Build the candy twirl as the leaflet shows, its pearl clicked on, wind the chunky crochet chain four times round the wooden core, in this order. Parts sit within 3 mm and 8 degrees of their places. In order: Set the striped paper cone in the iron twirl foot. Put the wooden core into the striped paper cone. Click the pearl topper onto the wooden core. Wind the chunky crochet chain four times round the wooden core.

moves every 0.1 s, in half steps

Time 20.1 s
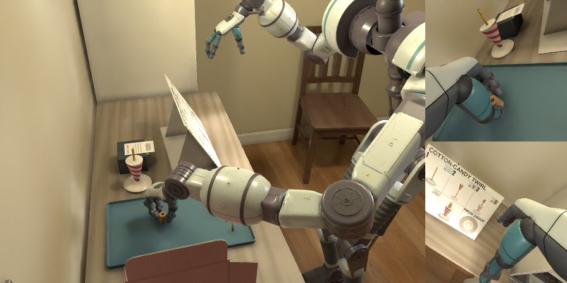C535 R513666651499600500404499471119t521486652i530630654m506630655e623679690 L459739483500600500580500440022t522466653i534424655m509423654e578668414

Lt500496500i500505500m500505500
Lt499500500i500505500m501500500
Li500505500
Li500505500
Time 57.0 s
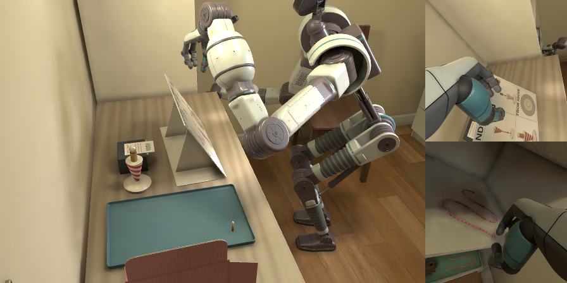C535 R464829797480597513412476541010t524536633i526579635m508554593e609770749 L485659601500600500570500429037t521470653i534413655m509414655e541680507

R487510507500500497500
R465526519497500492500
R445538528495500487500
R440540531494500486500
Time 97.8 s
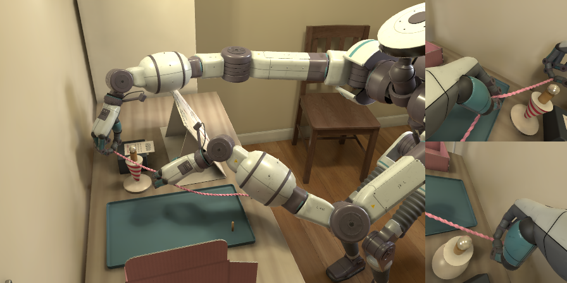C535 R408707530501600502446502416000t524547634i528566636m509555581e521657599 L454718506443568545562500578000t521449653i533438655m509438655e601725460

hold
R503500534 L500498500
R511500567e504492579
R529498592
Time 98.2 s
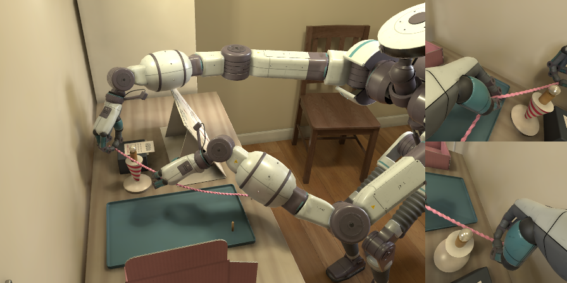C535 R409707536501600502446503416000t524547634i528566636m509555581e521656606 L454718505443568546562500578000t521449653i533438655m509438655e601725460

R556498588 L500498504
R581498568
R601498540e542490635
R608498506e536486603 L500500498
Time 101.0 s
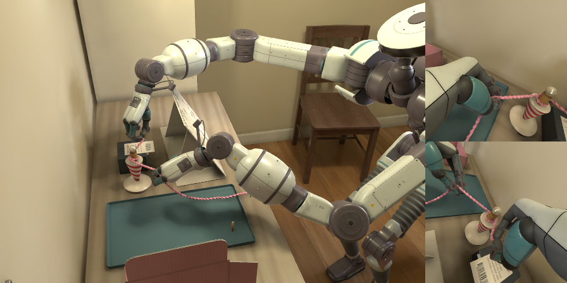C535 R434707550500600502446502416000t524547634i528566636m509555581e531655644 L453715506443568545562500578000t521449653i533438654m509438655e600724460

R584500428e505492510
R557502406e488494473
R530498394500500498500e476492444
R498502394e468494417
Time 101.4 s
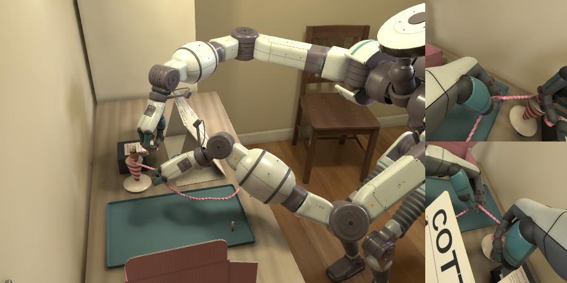C535 R446707532501600502446502416000t524547634i528566636m509555581e530653640 L453715506443568545562500578000t521449653i533438654m509438655e600724460

R472500396e465492399
R443498409e466498387 L500498500
R421504428e472510386
R401504458e476516386
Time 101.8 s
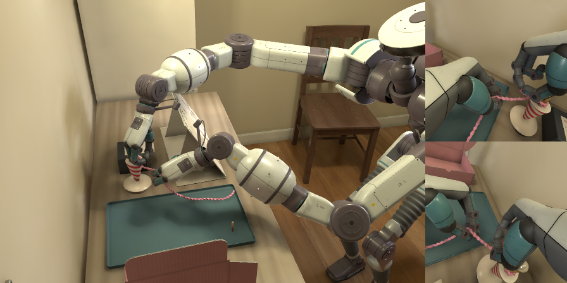C535 R436707513502600502446503416000t524547634i528566636m509555581e523653618 L454715505443568545562500578000t521449653i533438654m509438655e600724460

R391502484e484520389
R393496516e491516401 L498496500
R403500543e497514410
R419498570e499508438
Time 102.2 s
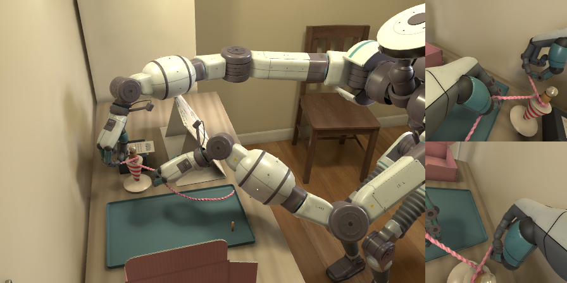C535 R415707515502600502446503416000t524547634i528566636m509555581e521657596 L453716505443568545562500578000t521449653i533438654m509438655e600724460

R437502588e502506470
R464502606e501504536
R492500610e503500594
R522496606500500502500
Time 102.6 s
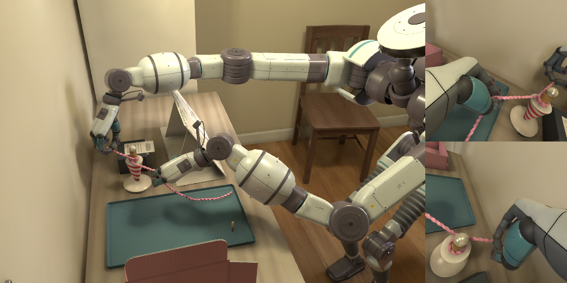C535 R407707534501600502446503416000t524547634i528566636m509555581e521657600 L453716505443568545562500578000t521449653i533438654m509438655e600724460

R551498594 L502500502
R569496569
R575498538e533494621
R559500512
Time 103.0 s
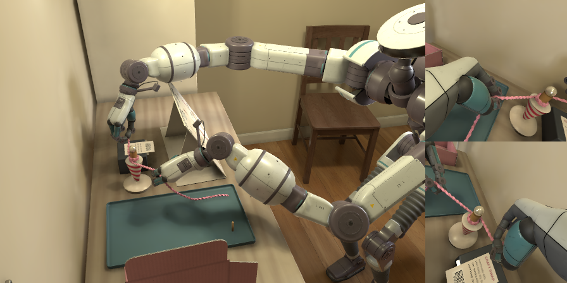C535 R419707549500600502446502416000t524547634i528566636m509555581e526657630 L453716506443568545562500578000t521449653i533438654m509438655e600724460

R530500500
hold
hold
hold
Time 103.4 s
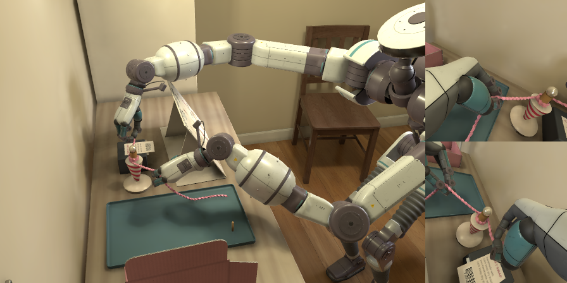C535 R423707549501600502446502416000t524547634i528566636m509555581e527657634 L453716505443568545562500578000t521449653i533438654m509438655e600724460

hold
hold
L502500498
hold
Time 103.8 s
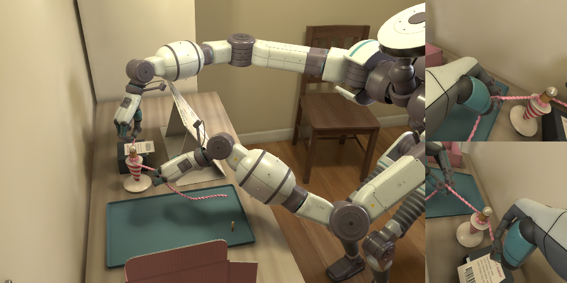C535 R423707549501600502446502416000t524547634i528566636m509555581e527657634 L454716505443568545562500578000t521449653i533438654m509438655e600724460

hold
hold
hold
hold
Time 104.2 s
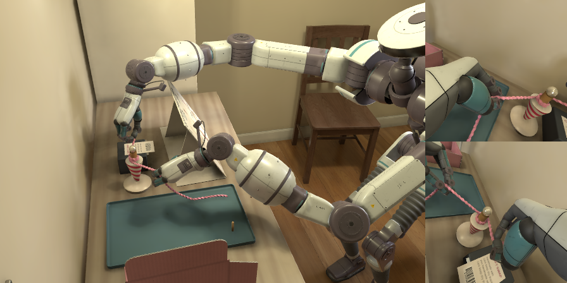C535 R423707549501600502446502416000t524547634i528566636m509555581e527657634 L454716505443568545562500578000t521449653i533438654m509438655e600724460

hold
hold
hold
hold
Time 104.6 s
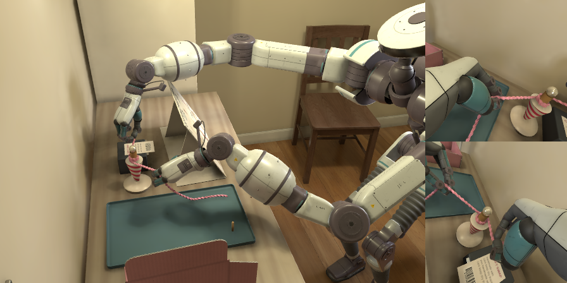C535 R423707549501600502446502416000t524547634i528566636m509555581e527657634 L454716505443568545562500578000t521449653i533438654m509438655e600724460

hold
hold
R530500502
R560498502 L500498500
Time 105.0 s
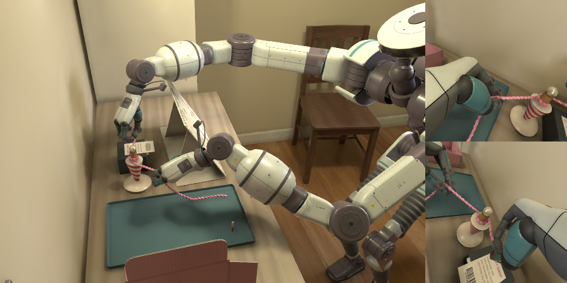C535 R425707549501600502446502416000t524547634i528566636m509555581e528657636 L453716505443568545562500578000t521449653i533438654m509438655e600724460

R585498488 L500494500
R593496467e521490548 L502492502
R583500436e509484517 L500494500
R563500414 L500496498
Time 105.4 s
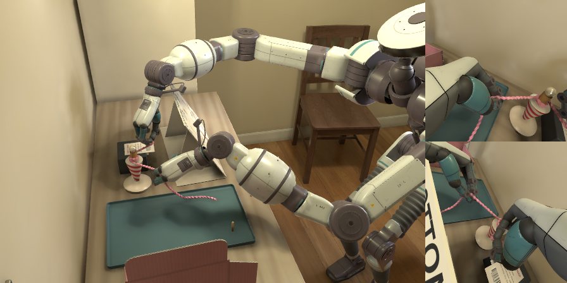C535 R442707543500600502445502416000t524547634i528566636m509555581e532655646 L454715506443568545562500578000t521449653i533438654m509438655e600724460

R532502396 L498494498
R502504392 L500498498
R470500395e465494401 L500494500
R445500408e466496389 L500494500
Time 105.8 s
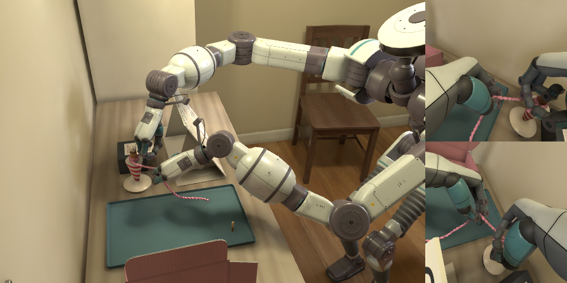C535 R444707521501600502446502416000t524547634i528566636m509555581e526654631 L454713505443568545562500578000t521449653i533438654m509438655e600723460

R421498430e472502388 L500494500
R405496453e477508384 L498490500
R393498484e484510389 L500492500
R391498512 L500492500
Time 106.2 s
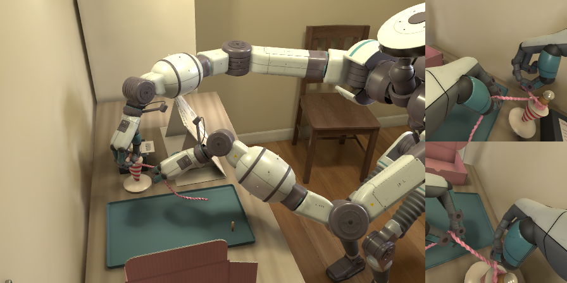C535 R426706511502600502446503416000t524547634i528566636m509555581e521655606 L453712505443568545562500578000t521449653i533438654m509438655e599722460

R399498543 L502494500
R415500568 L500492500
R437498592 L500492500
R464498608 L500492502
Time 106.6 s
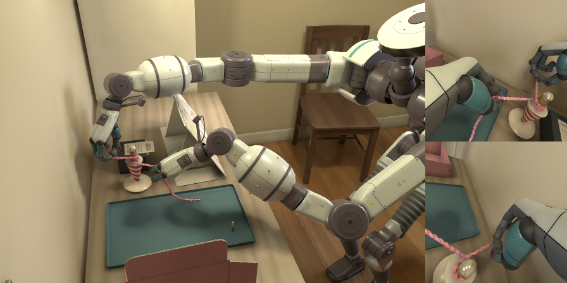C535 R409706523502600502446502416000t524547634i528566636m509555581e521658591 L453711505443568545562500578000t521448653i533438654m509438655e599722460

R496498612e501498600 L502492502
R524496610e507496643
R553496596e522496664 L500496500
R579496576e532496663
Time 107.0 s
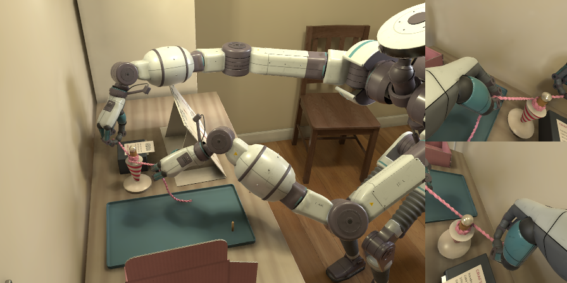C535 R412706544501600502446502416000t524547634i528566636m509555581e523657617 L453710505443568545562500578000t521448653i533438654m509438655e599722460

R599498547e541496647
R607496520e543496622 L502500500
R607498488e536496587
R601498461e522492552
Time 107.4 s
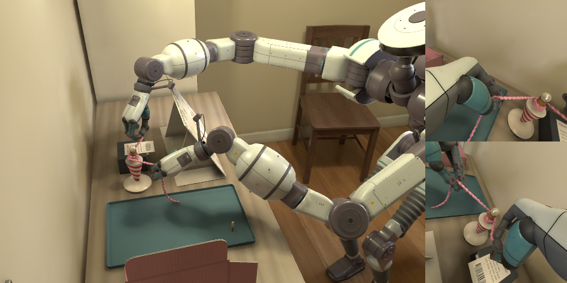C535 R433706550500600502445502416000t524547634i528566636m509555581e531656643 L454709505443568545562500578000t521448653i533438654m509438655e599721460

R585500432
R563500412
R534502396
R506500392e468490421
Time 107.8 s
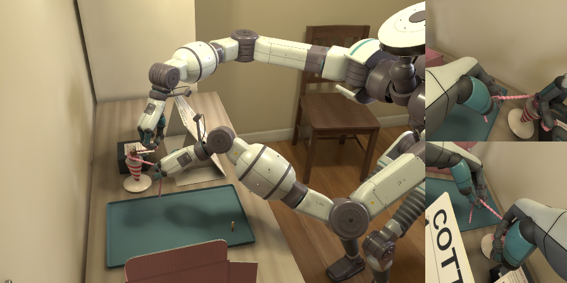C535 R446706533501600502446502416000t524547634i528566636m509555581e530656641 L454710505443568545562500578000t521448653i533438654m509438655e599721460

R476500396e463490401
R449500406e468496393
R423500426e470506385
R403500451e475508380
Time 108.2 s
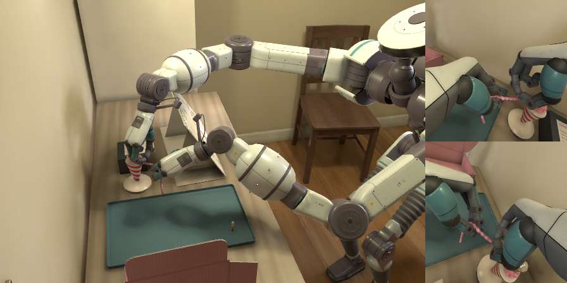C535 R437706513502600502446503416000t524547634i528566636m509555581e523655619 L454709505443568545562500578000t521448653i533438655m509438655e599722460

R393502482e481512384
R391500508e490512393
R399502543e495512409
R411500568e499506428
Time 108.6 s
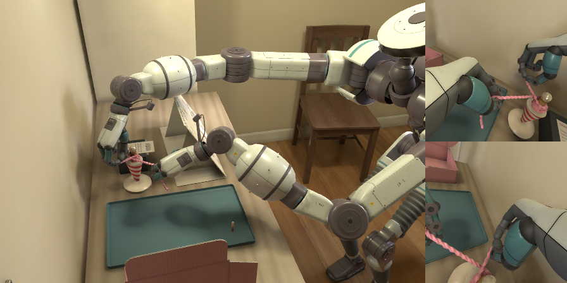C535 R416706514502600502446503416000t524547634i528566636m509555581e521657596 L454710505443568545562500578000t521448653i533438655m509438655e599722460

R435500591e500504472
R462500603e500504526
R492498612e503502594
R522500610e508502641
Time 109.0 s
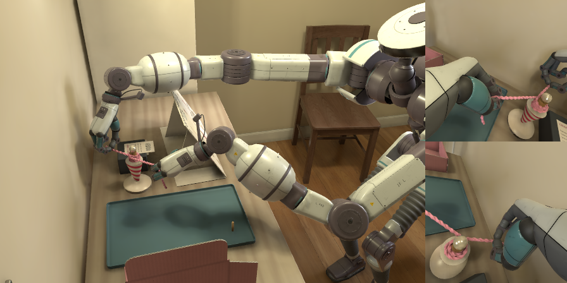C535 R407706533501600502446502416000t524547634i528566636m509555581e521658599 L454710505443568546562500578000t521448653i533438654m509438655e599722460

R553498598e518502666
R576498578e532500665
R597498549e541498649
R607498522e539496621
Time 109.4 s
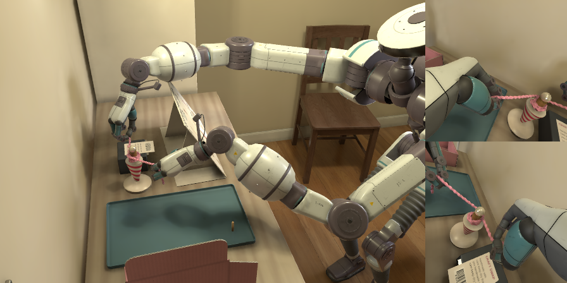C535 R421706550500600502446502416000t524547634i528566636m509555581e527658632 L454709505443568545562500578000t521448653i533438655m509438655e599721460

R609500492e535496591
R603500464e526496558
R585500434e509496519
R565502415e493496485
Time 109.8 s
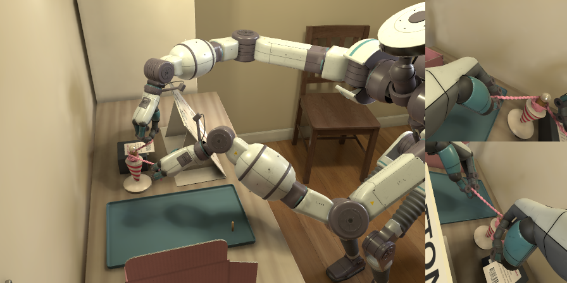C535 R442705544500600502445501416000t524547634i528566636m509555581e532657646 L454709505443568545562500578000t521448653i533438655m509438655e599721460

R533504410e481496456 Le498502498
R504496422e478492446
R495498454
hold
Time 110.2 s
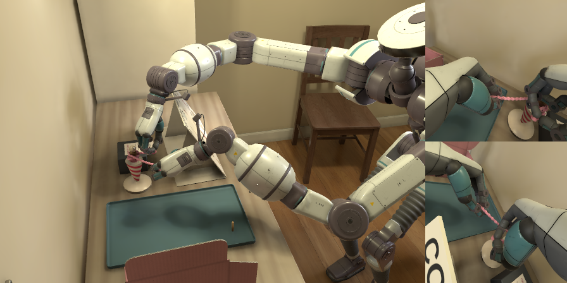C535 R445706528501600502446503416000t524547634i528566636m509555581e529656637 L454710505443568545562500578000t521448653i533438655m509438655e599721460

R498500502
hold
hold
hold
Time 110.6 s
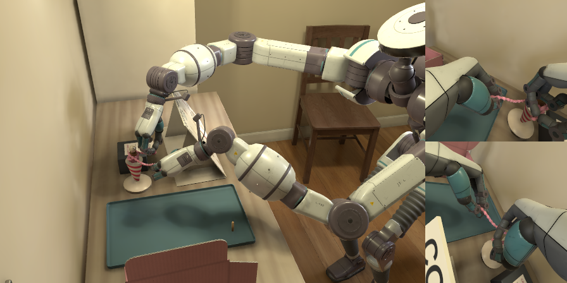C535 R445706528501600502446502416000t524547634i528566636m509555581e529656637 L454710505443568545562500578000t521448653i533438655m509438655e599721460

R500502498 L498500498
L498502498
hold
hold
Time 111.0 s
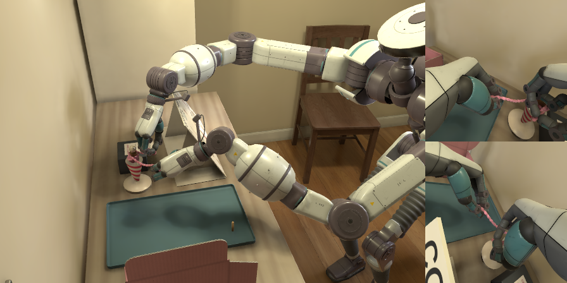C535 R445706528501600502446502416000t524547634i528566636m509555581e529656637 L453710505443568545562500578000t521448653i533438655m509438655e599721460

hold
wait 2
L500528500
L502556498
L506574494
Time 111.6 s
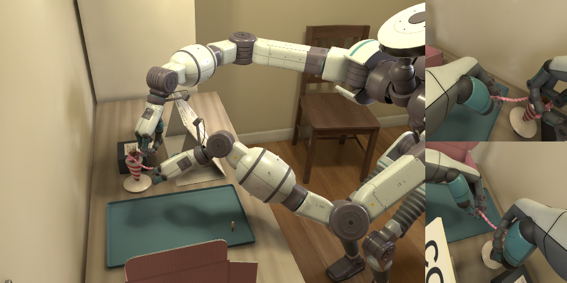C535 R445706528501600502446502416000t524547634i528566636m509555581e529656637 L454715505443568545562500578000t521448653i533438655m509438655e600724460

L515572489e529536490
L530560476
R500502500 L543548465
R500512498 L551532460
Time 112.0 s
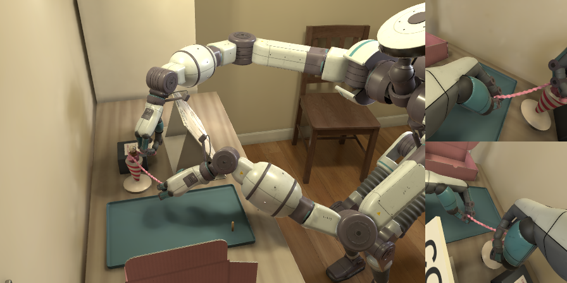C535 R445706528501600502446502416000t524547634i528566636m509555581e529656637 L459728500443568545562500578000t521448653i533438655m509438655e608732456

R500526500 L553524458e549528458
R500534500 L549518462e545522459
R500532500 L541514467e539516467
R500520500t500501498i500501499m500500502 L523510482t501496499i500500499m500500499
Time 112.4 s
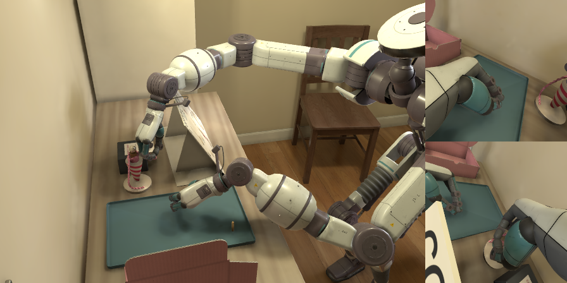C535 R445712528501600502446502416000t524547634i528566636m509555581e528659637 L469732492443568545562500578000t521448653i533438655m509438655e618738449

Rt500494499i499509499m500500507
Rt500488500i498515500m500500508 Lt501495499i500501499
Rt500489500i498514500m500501508
Rt500493500m500500506 Lt500499500i499501500m500500499
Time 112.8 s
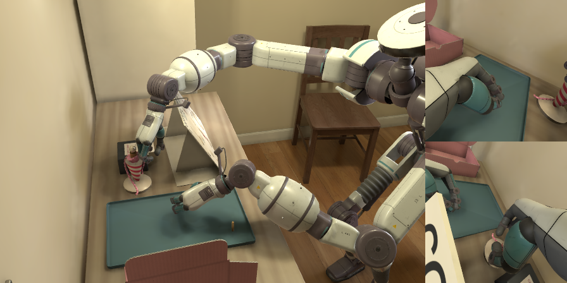C535 R445713528501600502446502416009t524537633i526579635m509555589e528659637 L470732492443568545562500578000t522447653i534436654m509437654e619738448

Li499501500
hold
R500496500 Lm500501500
R500474500
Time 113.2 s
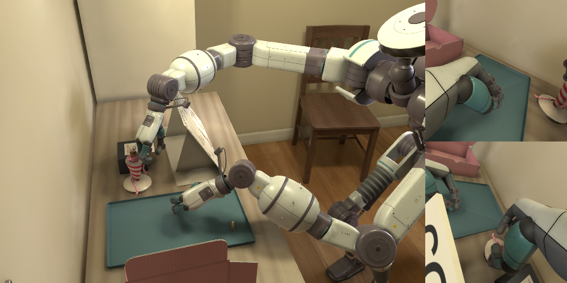C535 R445713528501600502446502416013t524535633i526582635m509555593e528659637 L470732492443568545562500578000t522448653i534435655m509436654e619738448

R498448500
R490418503e497468490
R479404508e497460486 Lt500500499
R458404519
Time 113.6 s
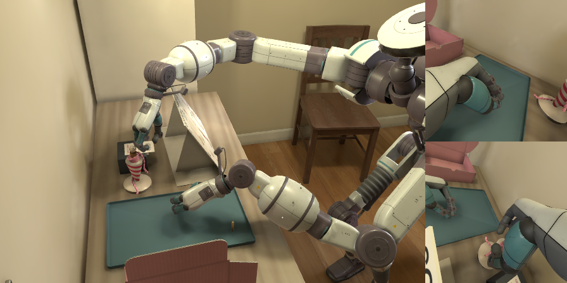C535 R443698529501600502446502416013t524535633i526582635m509555593e528653636 L470732492443568545562500578000t522448653i534435655m509436655e619738448

R438416527
R419434534 Lt500498499i500502499
R415450536 Lt500497500m500501499
R423464532e486480445
